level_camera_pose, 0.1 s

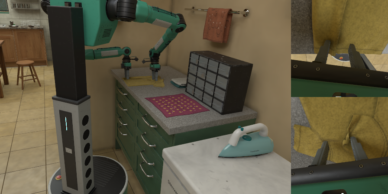R 102 548 1743, 6 98 -16, -33 17 93, 50. L -124 546 1743, 6 99 -16, 33 -17 -93, 42. Base. Camera 1485, 2 38 93, 100 -5 0
R526637686506598484467517593050 L469636686506599484533483407042 B500500500

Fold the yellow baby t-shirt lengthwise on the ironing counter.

R527637682506598484467518593050 L470636684506598484533483407042
